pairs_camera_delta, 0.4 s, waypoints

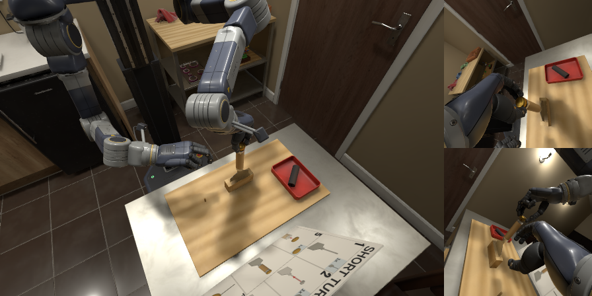R -65 45 666, 60 46 65, 79 -43 -43, 44, tips 15 17 125, 24 76 126, 6 76 126, -10 40 66, -21 39 60. L 55 -12 621, 4 62 78, -53 67 -51, 23, tips 15 -26 125, 24 -64 126, 7 -65 126, -10 -40 66, -22 -39 60. Base. Camera 1521, -4 -62 -78

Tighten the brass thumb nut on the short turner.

R: position x=+0 y=+0 z=+0 grip=+1 thumb thumb_x=+0 thumb_y=+0 thumb_z=+0 index index_x=+0 index_y=+0 index_z=+0 ring ring_x=+0 ring_y=+0 ring_z=+0 little little_x=+1 little_y=+0 little_z=-1 | L: grip=-17 thumb thumb_x=+2 thumb_y=-17 thumb_z=-5 index index_x=-1 index_y=+7 index_z=-2 middle middle_x=-1 middle_y=+8 middle_z=-3 ring ring_x=+0 ring_y=+0 ring_z=-3 little little_x=+1 little_y=+0 little_z=-2 | base forward=+0 left=+0 turn_left=+0.0
